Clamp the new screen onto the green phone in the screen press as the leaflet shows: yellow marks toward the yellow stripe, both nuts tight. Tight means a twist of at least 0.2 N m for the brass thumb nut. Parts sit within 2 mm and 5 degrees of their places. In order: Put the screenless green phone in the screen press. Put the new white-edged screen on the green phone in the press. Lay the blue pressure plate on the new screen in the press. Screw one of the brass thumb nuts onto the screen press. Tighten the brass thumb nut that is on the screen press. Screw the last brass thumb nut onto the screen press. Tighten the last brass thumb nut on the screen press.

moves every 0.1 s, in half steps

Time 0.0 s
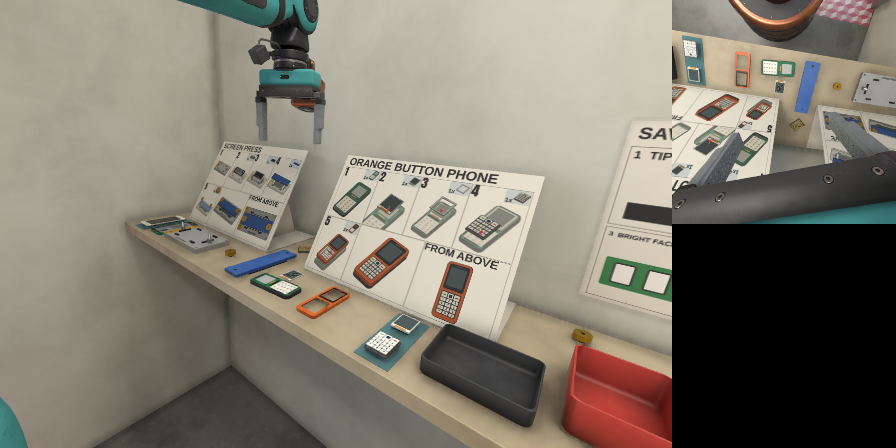C516 R475506415500600500405500531110

R499498498500500500460
R494498502502500499460
R486500509506502498467
R466506524517504494500
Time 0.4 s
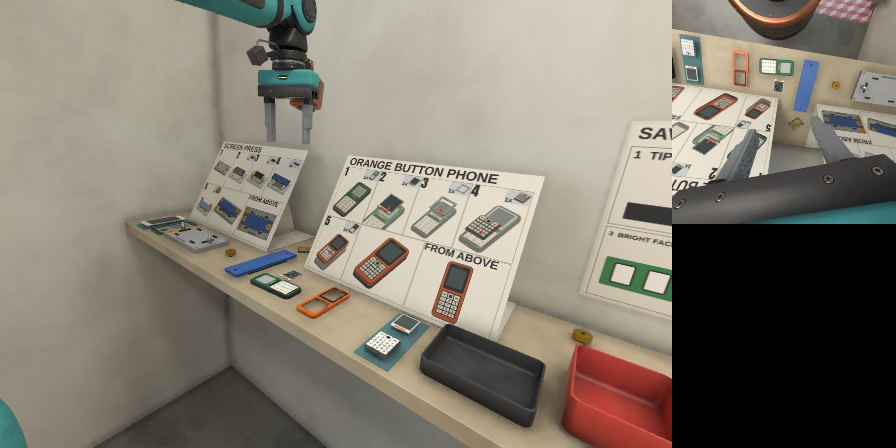C516 R473507416501600502405500531067

R442512542529506491500
R415518562539508485500
R395524576545510483500
R384530586547512483500
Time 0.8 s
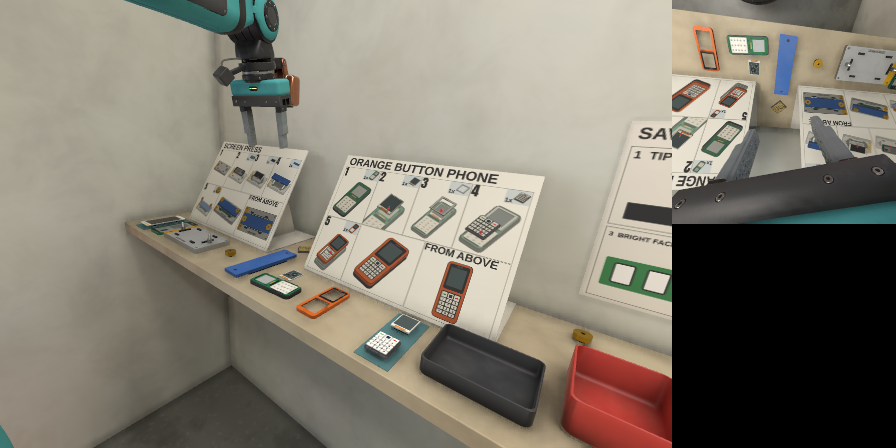C516 R459511428510597523407501536067

R381534587543512484500
R378536584536512488500
R378542583528512490500
R378548580521512493500
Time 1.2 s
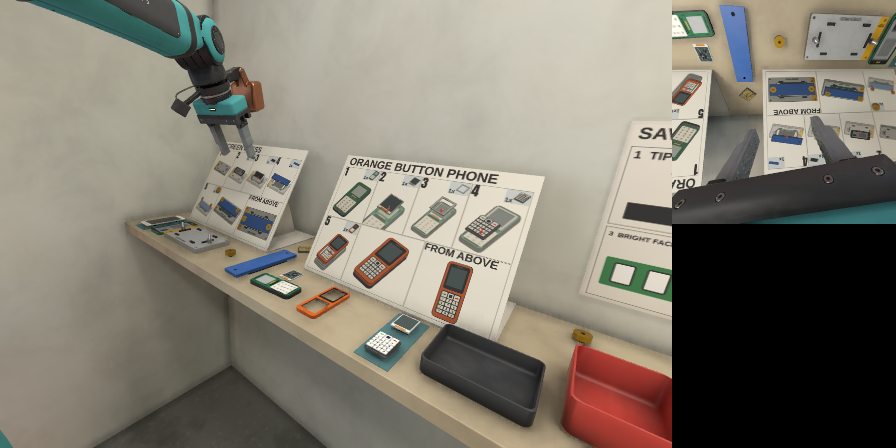C516 R438517442520589541410501544067

R380552579515512493500
R381558575511512495500
R382562573508510498500
R384566571504510500500
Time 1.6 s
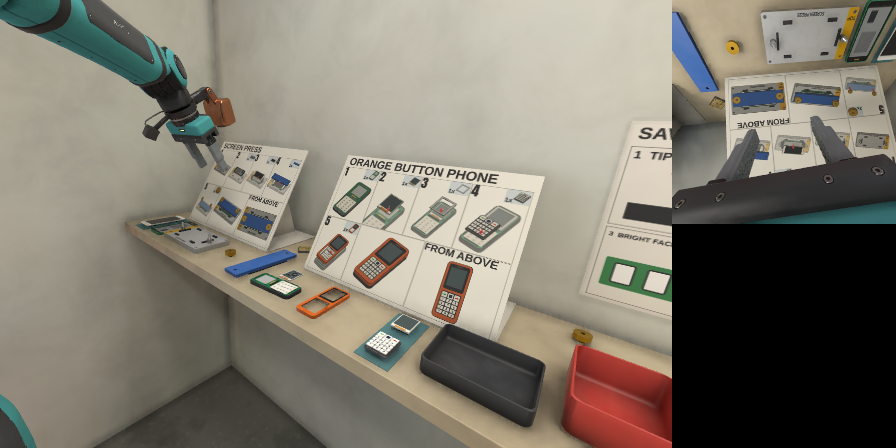C516 R418528456526586544413501550067

R387570569501510502500
R389576568501512502500
R393582566503512501500
R396588564503512498500
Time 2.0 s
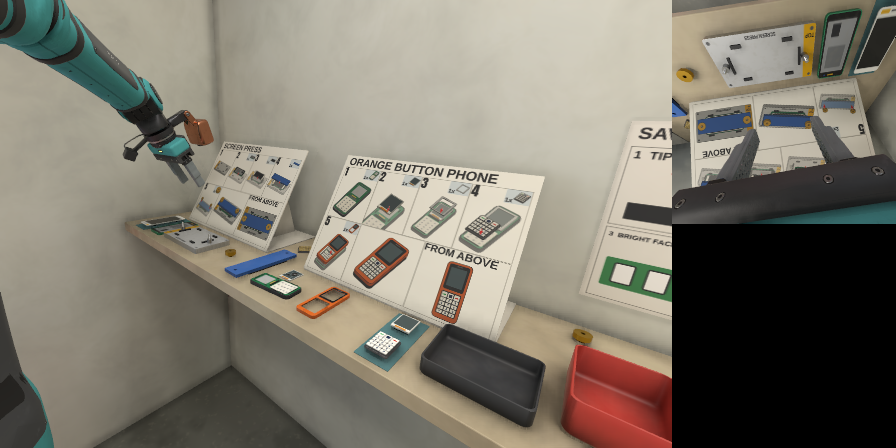C516 R399541468529586543417500556067

R400592563503510498500
R405594560503510498500
R410592556506510498500
R424584548506508498500
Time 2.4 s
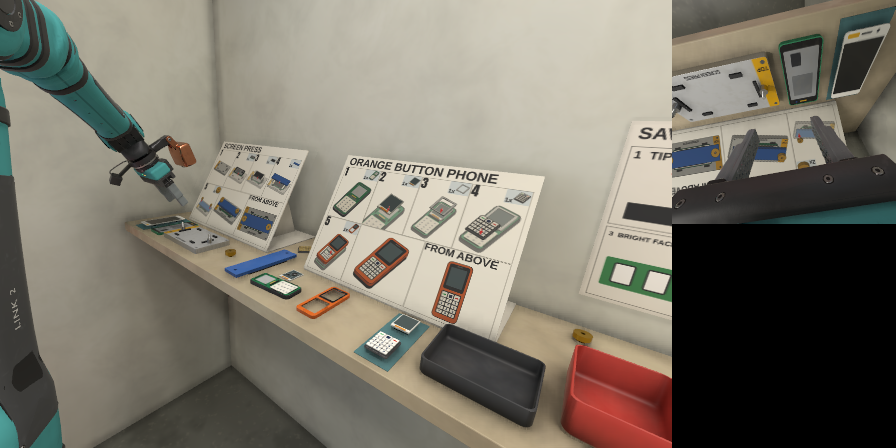C516 R382558479534584542421501562067

R441572542504506499500
R464554528
R484536518502502499500
R496520508
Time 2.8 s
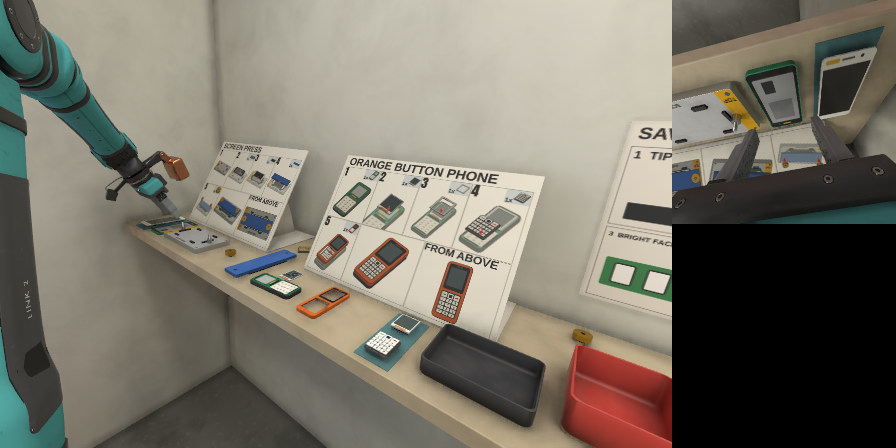C516 R376568484536583543423500564067

hold
hold
R502498499
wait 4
R502494496
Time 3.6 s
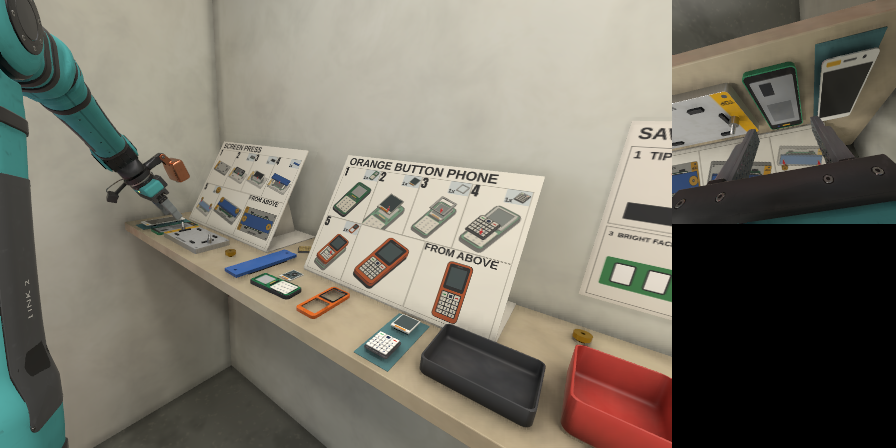C516 R376569485536583543423500563067

hold
R502494496
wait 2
R500500497
R502506499
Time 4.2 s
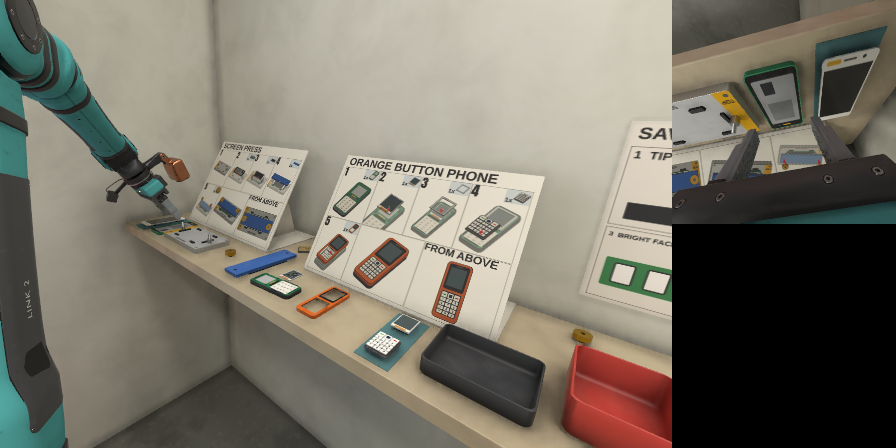C516 R376569484536583543423500563067

R502516499
R503524500
R504528502
R505530503
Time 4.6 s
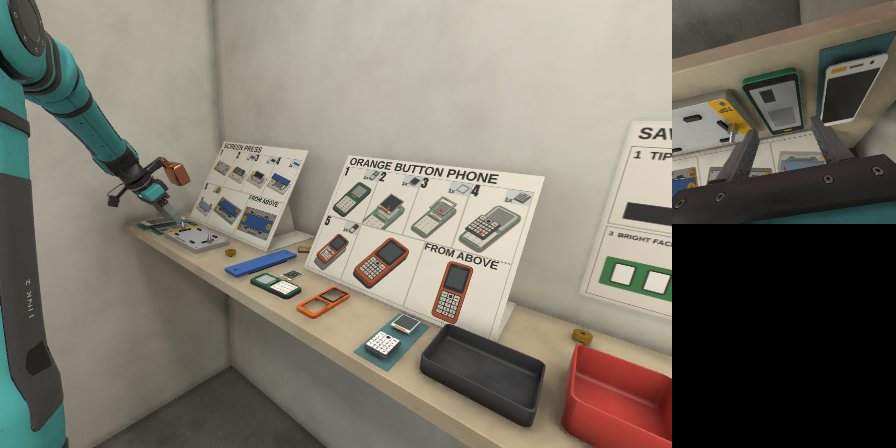C516 R376573485536583543423500563067

R505528503
R505522503501502502500
R505514503
R504508502
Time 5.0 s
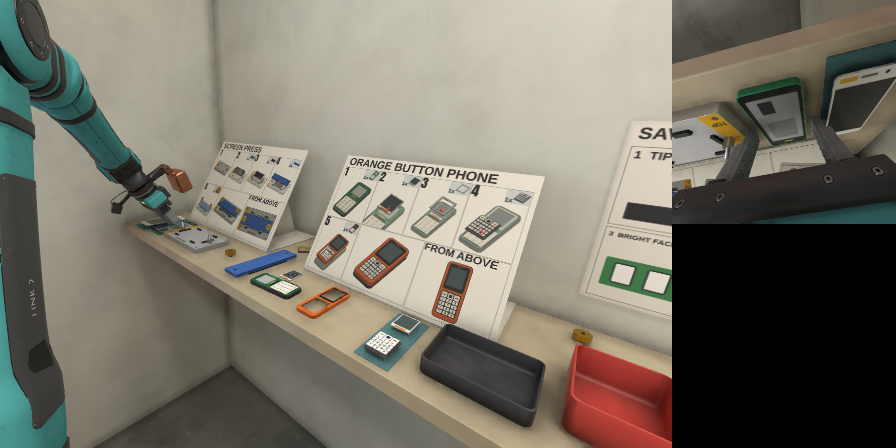C516 R377577486536583543423500564067

R503502500500500500500
hold
hold
R502496499500500500460
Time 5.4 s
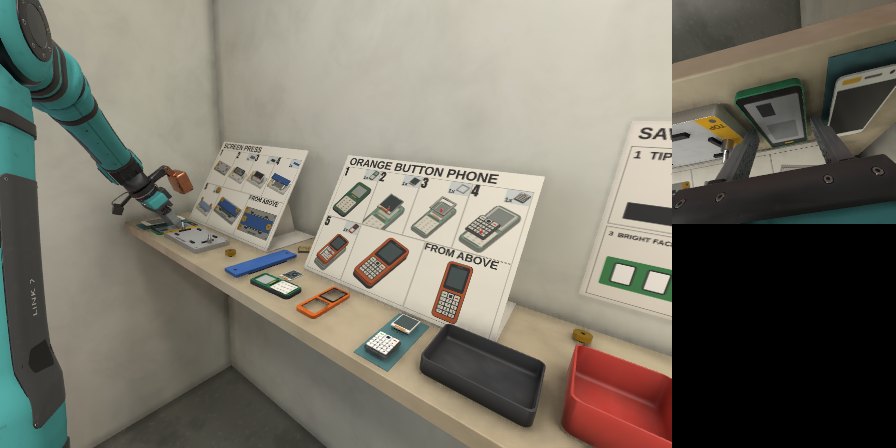C516 R377578486536583543423500564066

R502498499500500500460
R502498499500500500460
R500498497500500500490
R500496497500500500490
R500484497500500500490
R502468499500496500500
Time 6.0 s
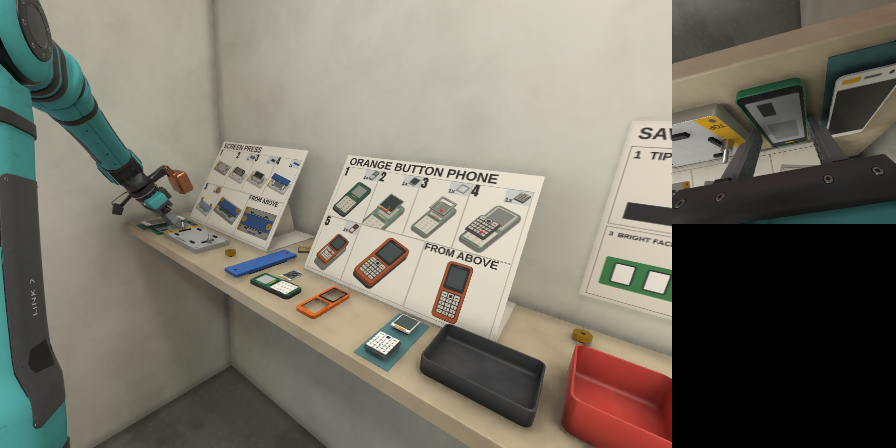C516 R377578486536583543423500564059

R500442500500480500500
R497422500498460501500
R499418496498440501500
R505426492498426504500
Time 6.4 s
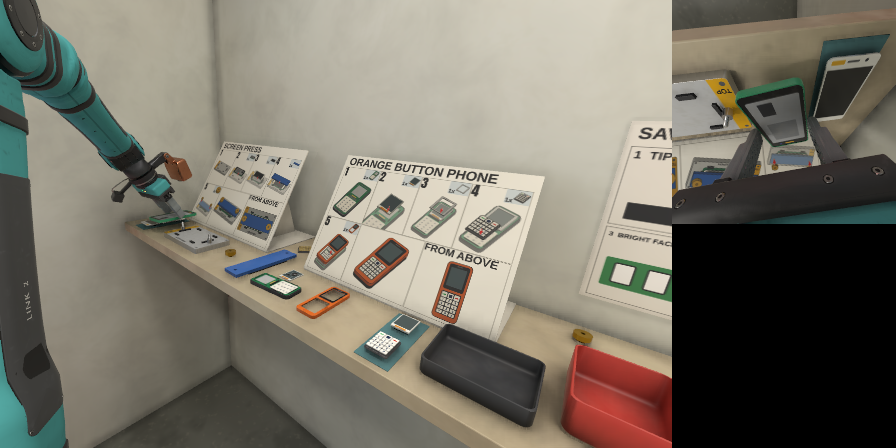C516 R377567486527584548412501548059

R516442483499422503500
R528456472499424503500
R540472461500428502500
R548482453500432500500
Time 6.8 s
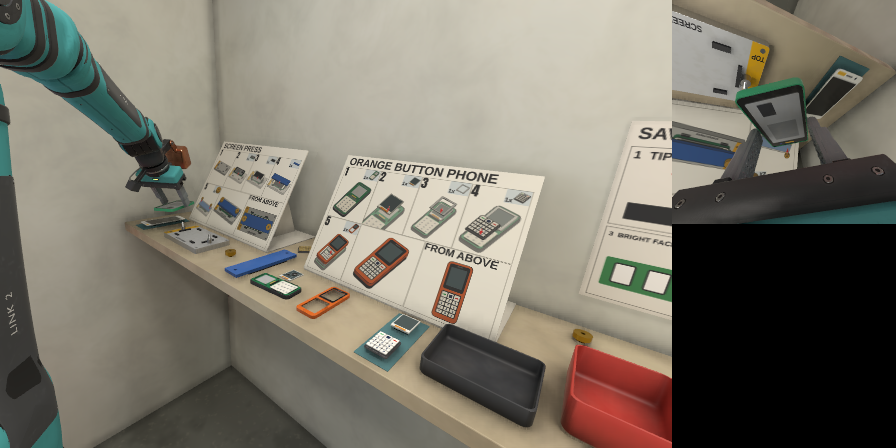C516 R380559482502585553400500504059

R553492449502436500500
R554498446502438500500
R557506443500436500500
R557510443500434500500
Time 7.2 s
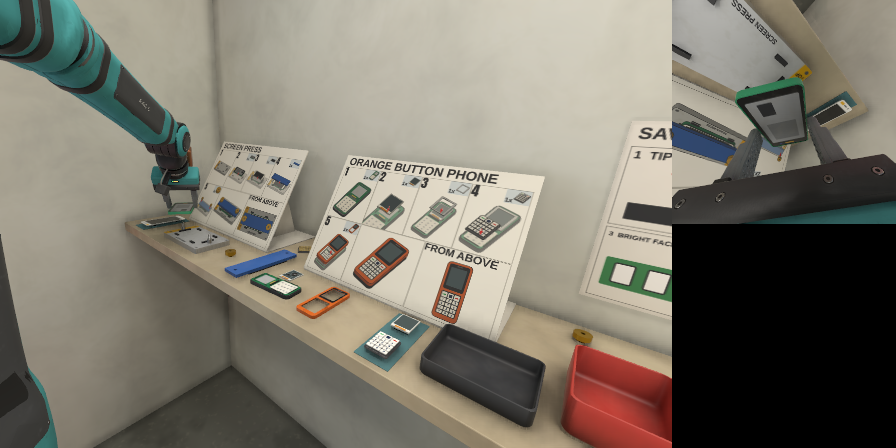C516 R390559474482584551406500466059

R555520444502430501500
R552526445503430504500
R542542456502440504500
R529554467500456503500
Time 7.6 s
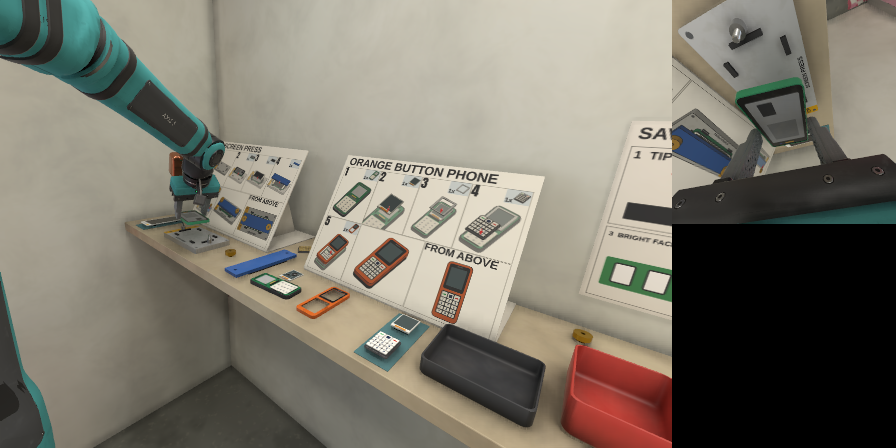C516 R399563464462583541427500431059

R515556481500474500500
R508544490
R502524496
hold
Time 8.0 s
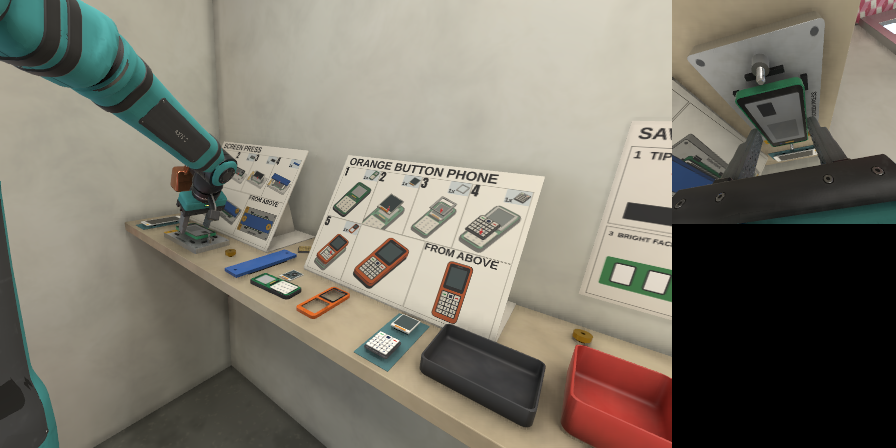C516 R401572462457583536436500424059

R500502497
hold
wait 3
R500500500500498500500
R500504500
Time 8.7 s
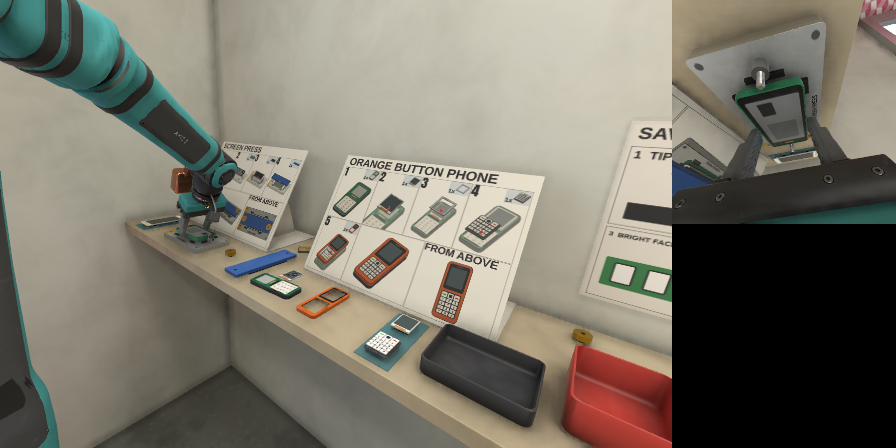C516 R401572462457583536436500423059

R502506499
R500506497
R500506497
hold
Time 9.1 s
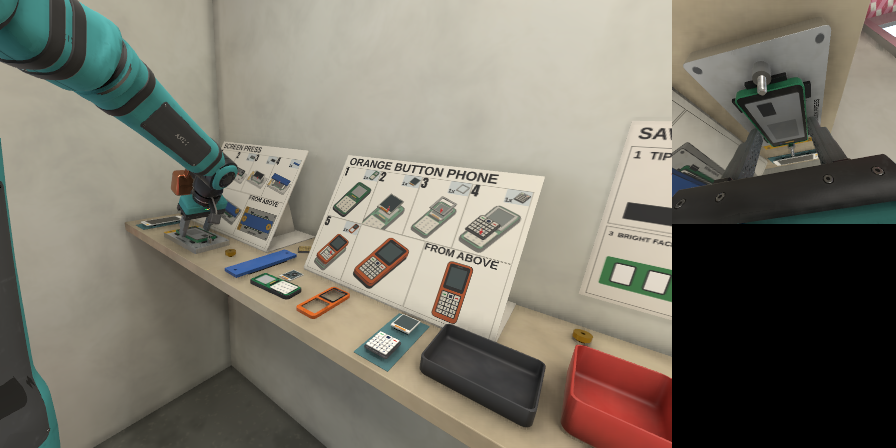C516 R401574462457583536436500423059

R502502499
hold
hold
R500498497
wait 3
R500498497500500500516
hold
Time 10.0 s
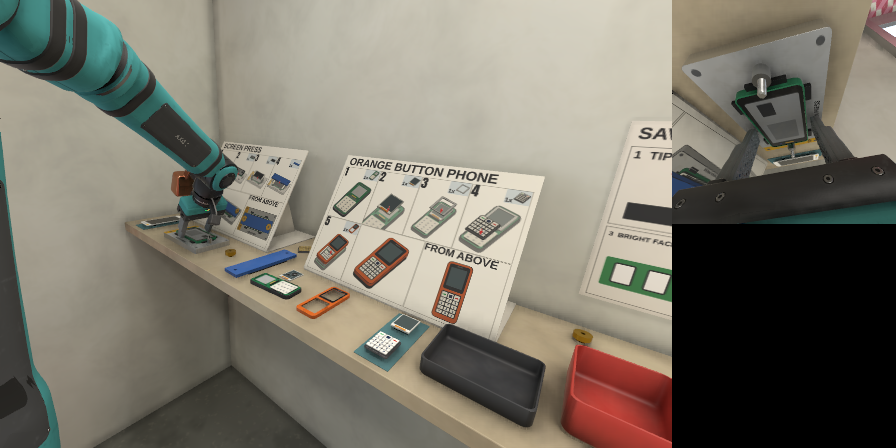C516 R401575462457583535436500423075

hold
R500496500
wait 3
R502486496500500500503
R503472497501504502500
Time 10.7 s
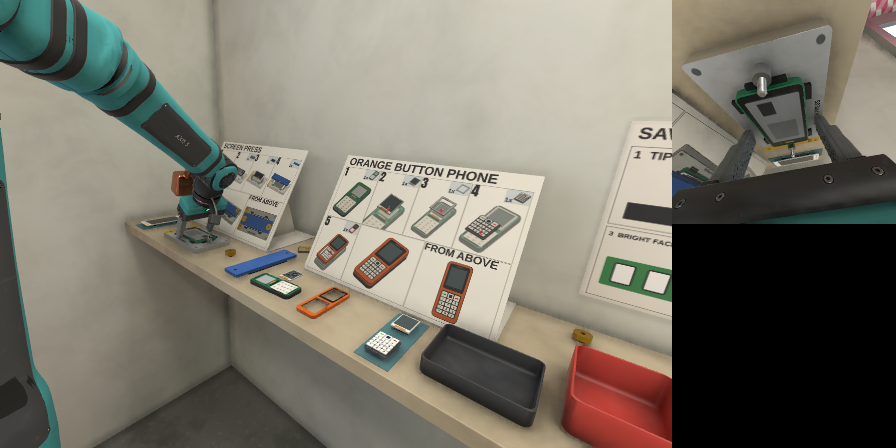C516 R401574462457583535436500423078

R492454506501518502500
R475446520500534500500
R455452536500550500500
R441462549500560500500
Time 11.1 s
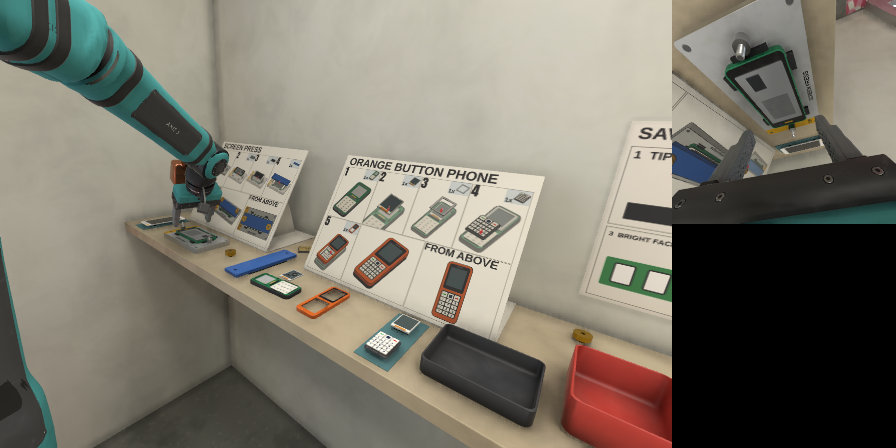C516 R397566465463583542424499435078

R438472552501564499500
R439478550501564498500
R443482546503560499500
R445486543502556501500
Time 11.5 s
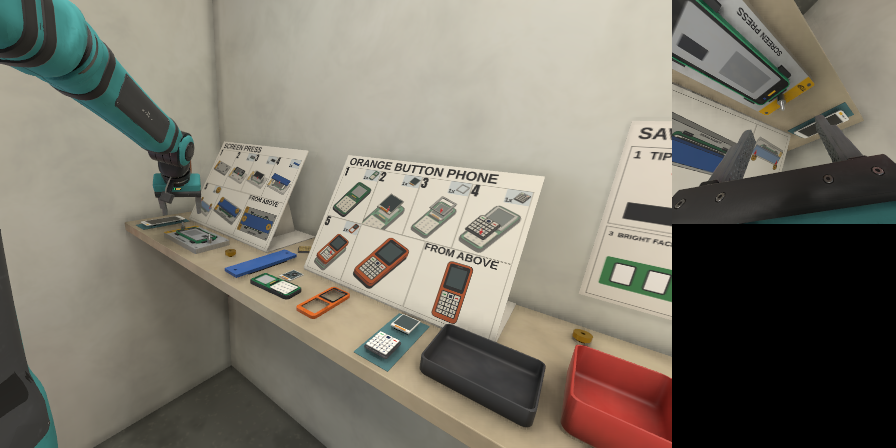C516 R387562474482583552405500468078

R446492540502554501500
R444492539502556501500
R442496540502560500500
R438498542502564500500
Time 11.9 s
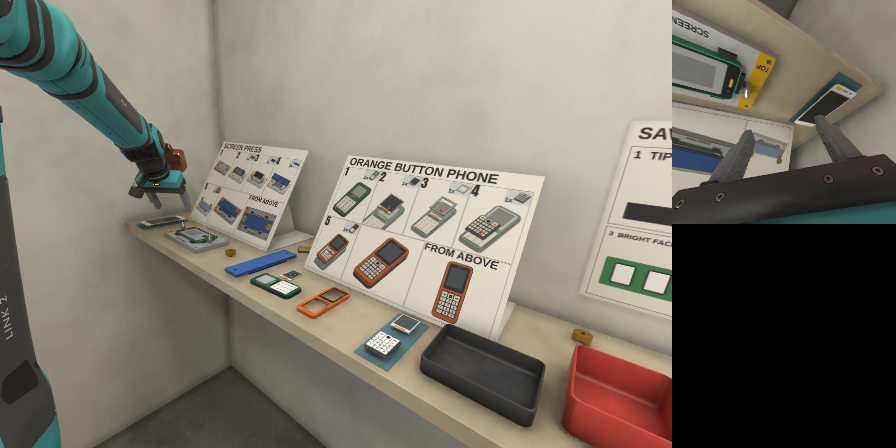C516 R377562482501583556400500501078

R432502546502570500500
R424506547502576500500
R426510548504576499500
R433516545504572499500
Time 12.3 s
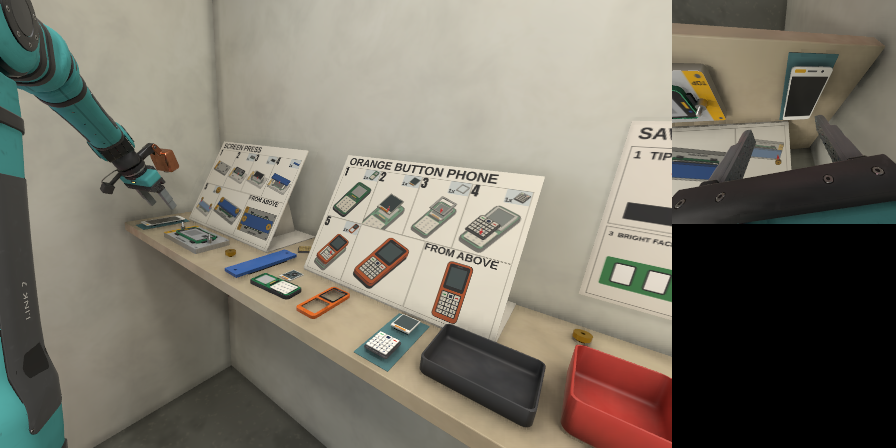C516 R364563490524583551410500543078

R454520535504552498500
R477522523502530499500
R494516509
hold
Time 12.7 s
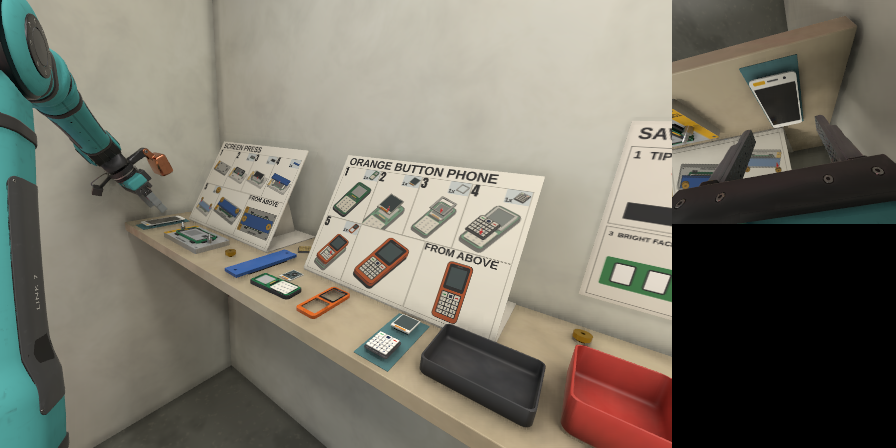C516 R358567496536582544423500564078

hold
R502498499
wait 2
R502500499
R504506502
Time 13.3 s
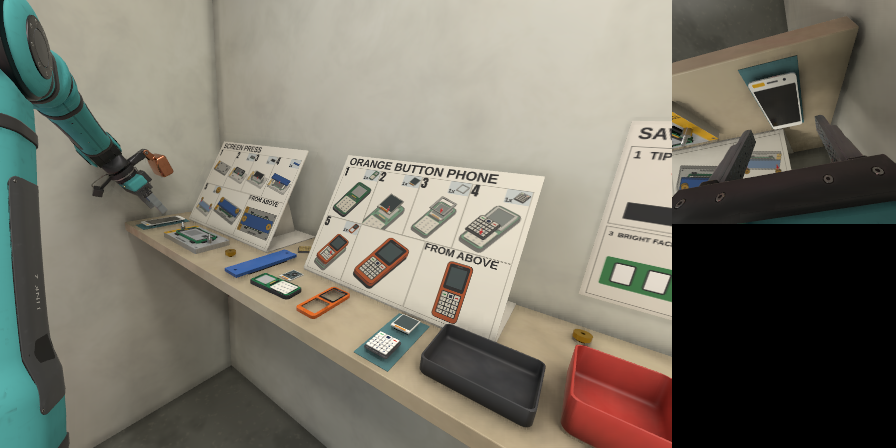C516 R358568496536582544423500564078

R508518507
R512530511
R513536513
R513534513
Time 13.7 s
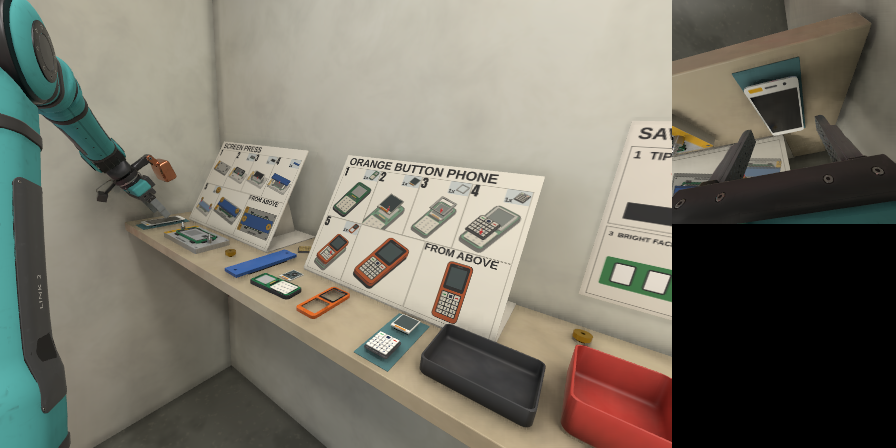C516 R360572498536582544423500564078

R510524510
R508516507
hold
R504502499500502500500
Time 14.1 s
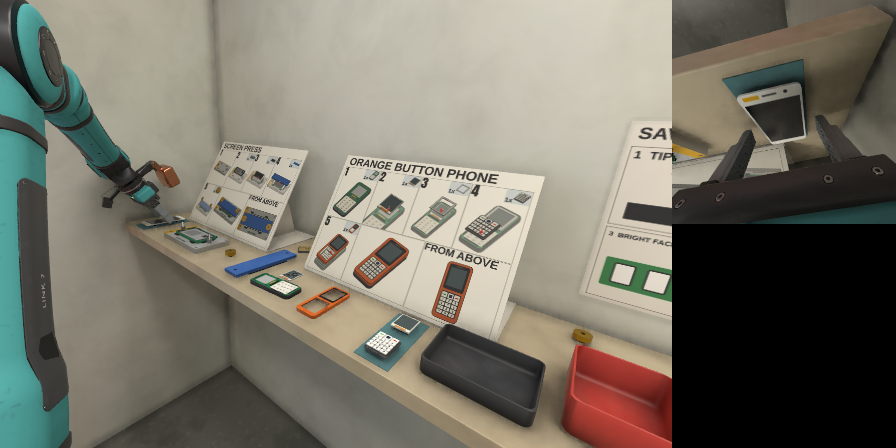C516 R361577499536582544423500564078

hold
hold
hold
R500496497500500500460
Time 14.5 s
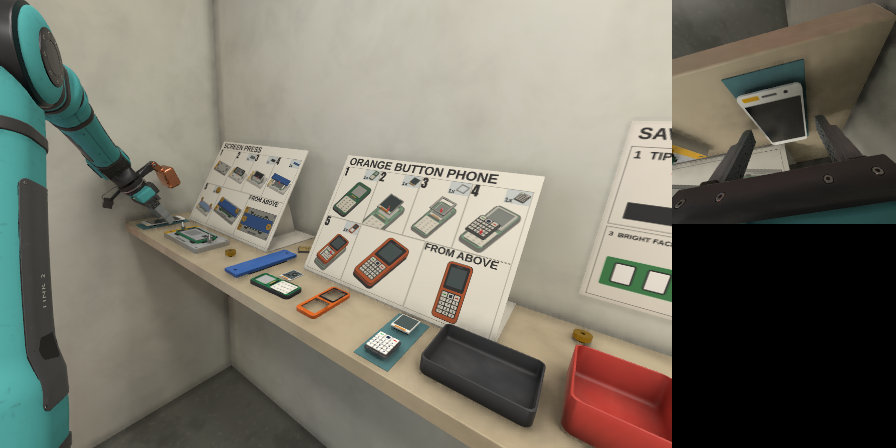C516 R362577499537582544423500564078

R500496497500500500460
R500496497500500500460
R502496499500500500490
R502496499500500500490
R502488499500500500490
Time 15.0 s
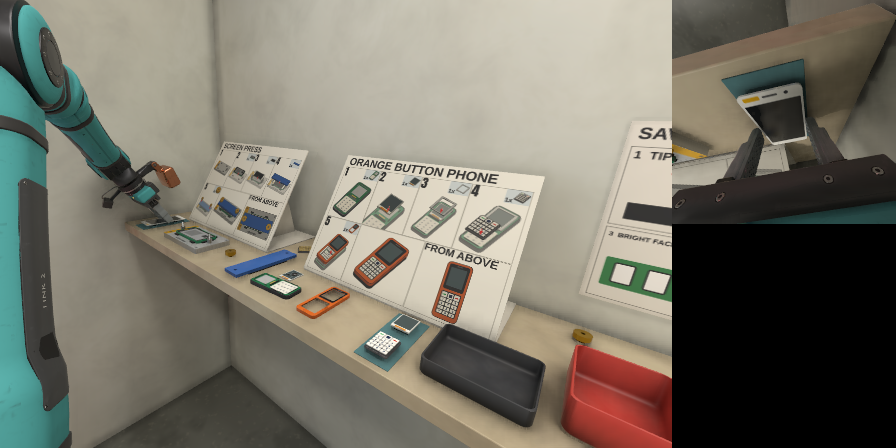C516 R361577499537582544423500564055

R502476496
R514458486500510500500
R531442472500524500500
R561436449500550500500
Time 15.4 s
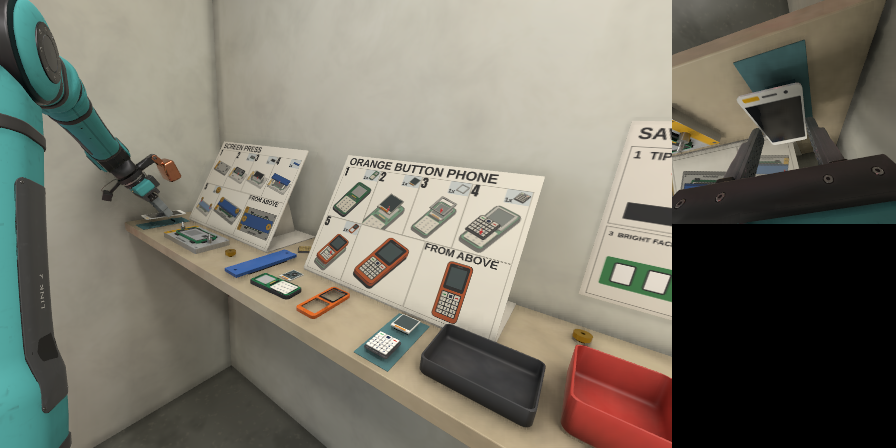C516 R365570497540582541429500570055

R590440424500574500500
R611450404501594499500
R620462393500606497500
R618476391498612499500
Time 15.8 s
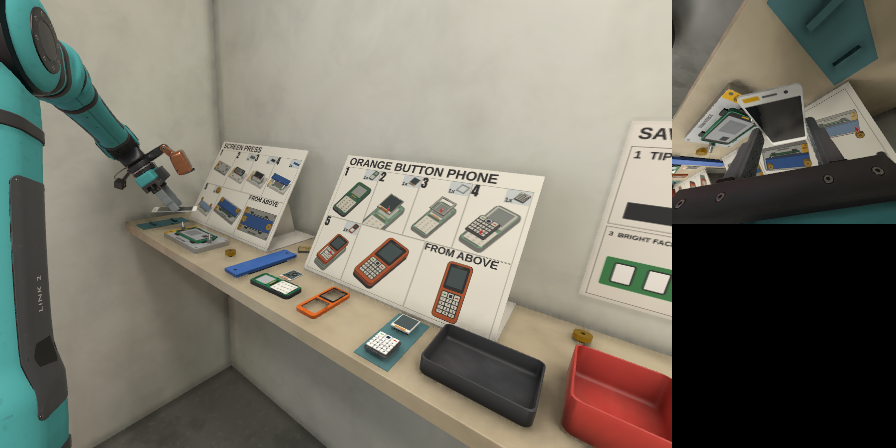C516 R383562481555582515477499597055

R614490392496616499500
R602504399496616499500
R587516409496614498500
R563532431498594498500
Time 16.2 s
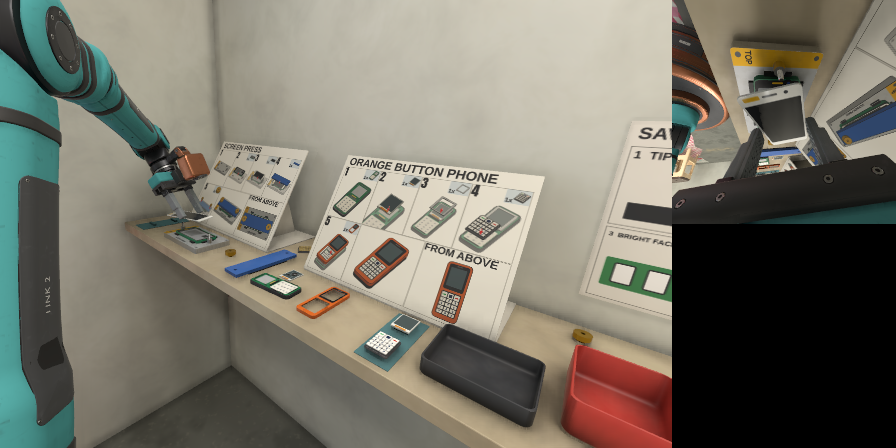C516 R400563464552582476543499590055

R540546453497570499500
R520548473498540501500
R510540486498520501500
R504522495
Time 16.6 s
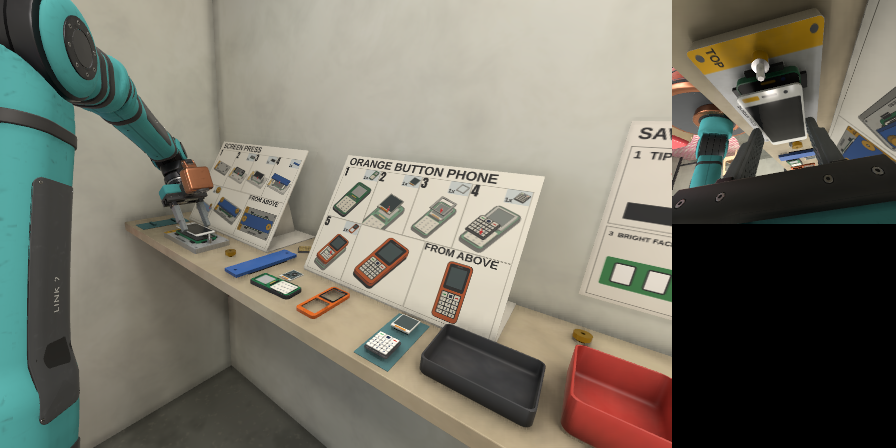C516 R404571460544582463564500577055

hold
R502502499
hold
hold
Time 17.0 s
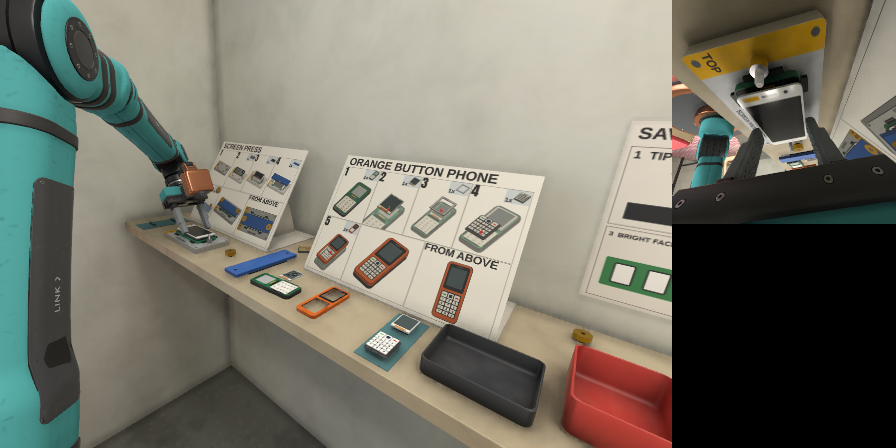C516 R404572460544582463564500577055

hold
R500498497
R500500497
R500502497
R500504497
hold
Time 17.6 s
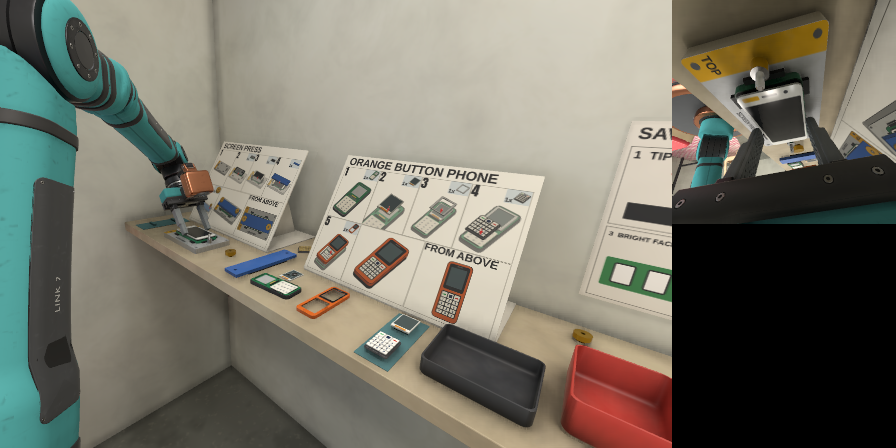C516 R404573460544582463564500577055

hold
R500498497498500501500
hold
hold
R502498499500500500514
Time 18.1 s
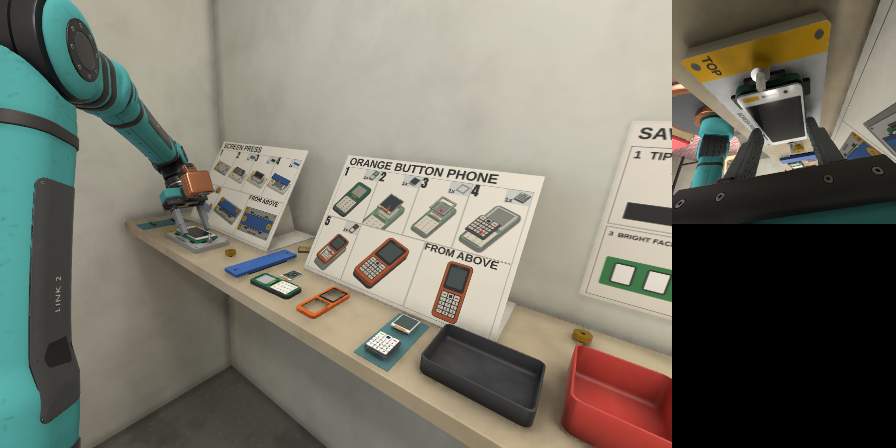C516 R404573460544582463564501577055

R502498499501500502505
hold
R500498497
R500498497500500500500
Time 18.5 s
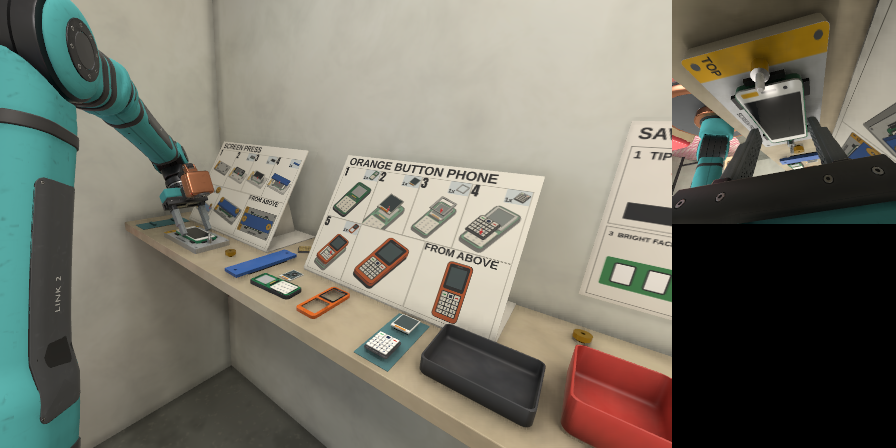C516 R404573460543582463564501577060

hold
hold
hold
R500496497500500500503
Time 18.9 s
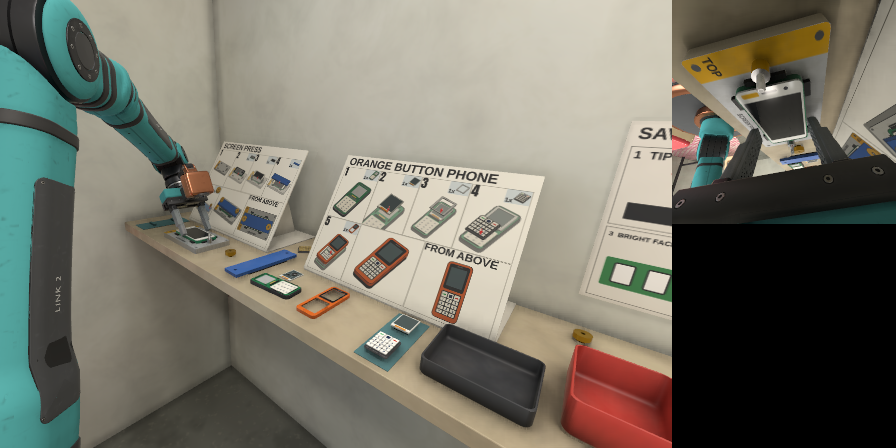C516 R404573460544582463564501577060

hold
hold
R502496499
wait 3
R502498499500500500490
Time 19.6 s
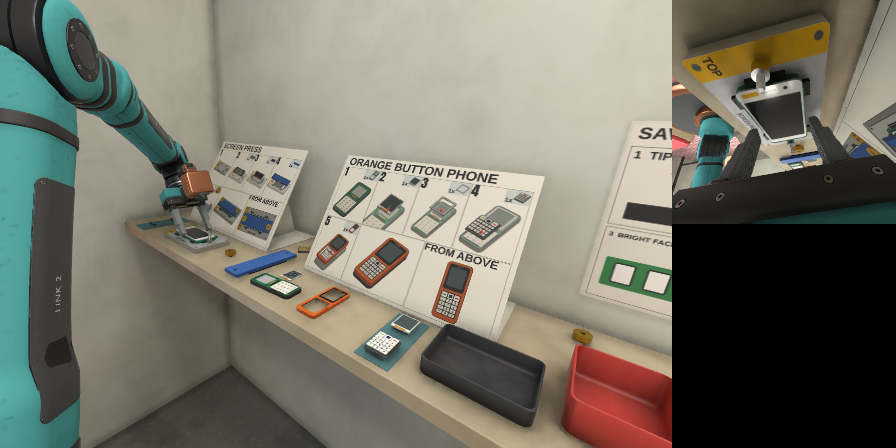C516 R404573460544582463564501577063

hold
hold
hold
R501496494
R502496493
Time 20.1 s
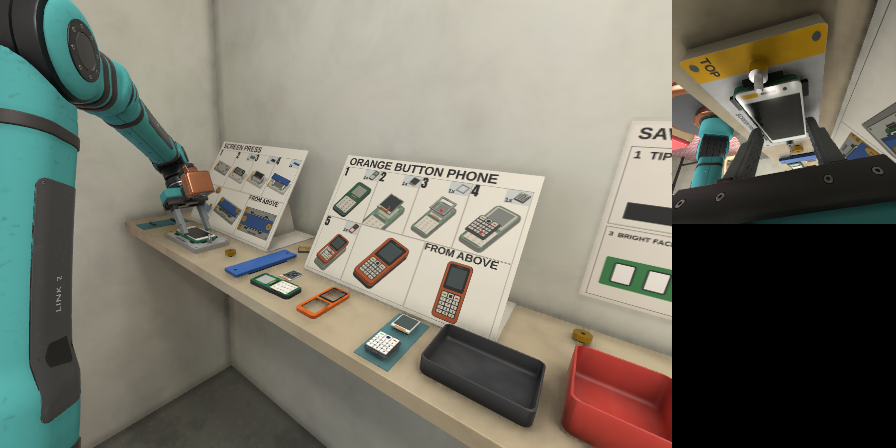C516 R404573460544582463564501577055

R504496492
R504498492
hold
R502498496
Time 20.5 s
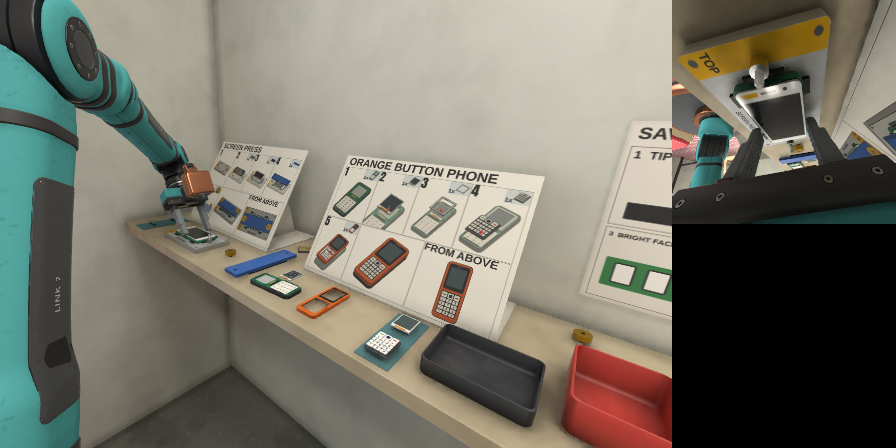C516 R404573459544582463564501577055

hold
hold
hold
R502498499500500500504
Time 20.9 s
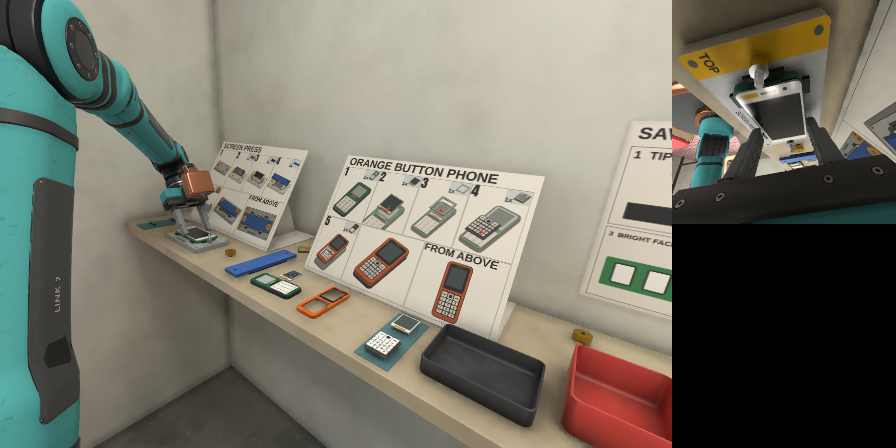C516 R404573459544582463564501577055

hold
hold
hold
R500498497501500502494
hold
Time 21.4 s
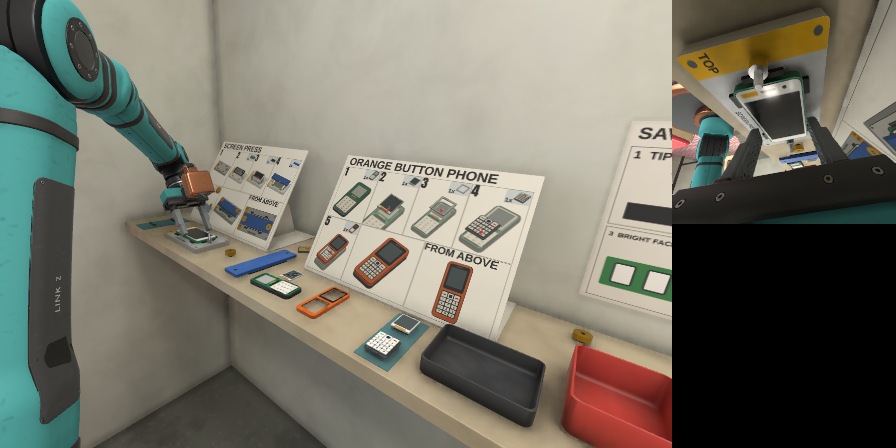C516 R404573459544582463564501577059

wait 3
R503498497
R505498496
hold
hold
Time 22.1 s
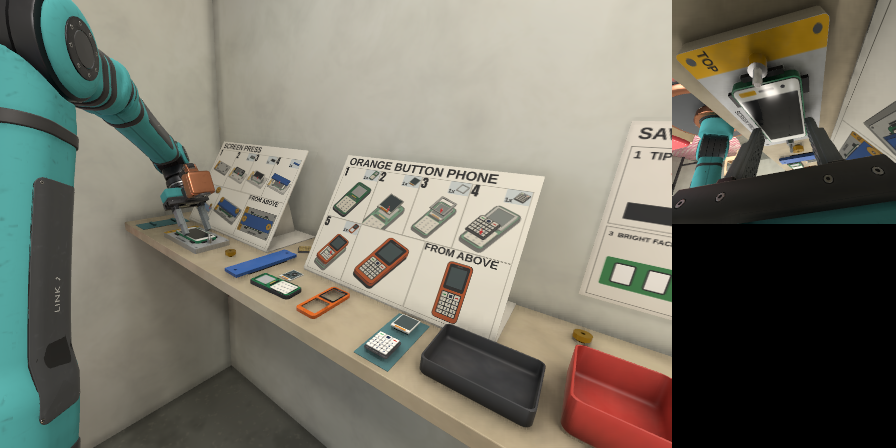C516 R405573459543582463564501577053

hold
R500498497500500500507
hold
hold
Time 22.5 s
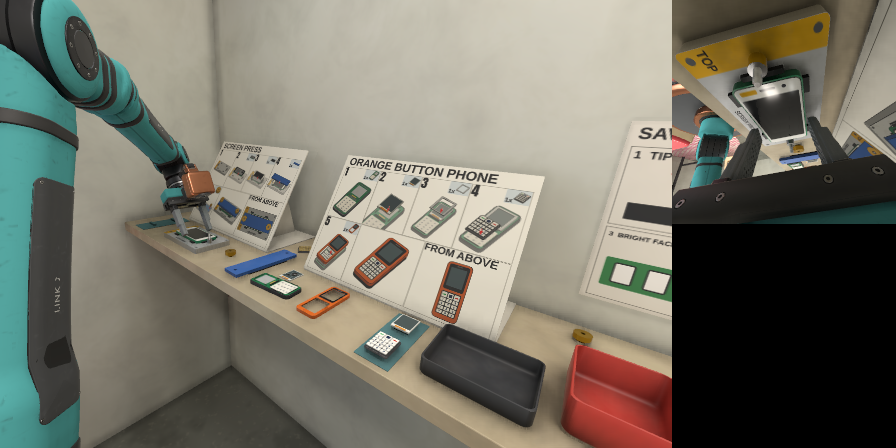C516 R405573459543582463564501577060

hold
R500482500500500500510
R502468499500496500500
R521452485501478502500
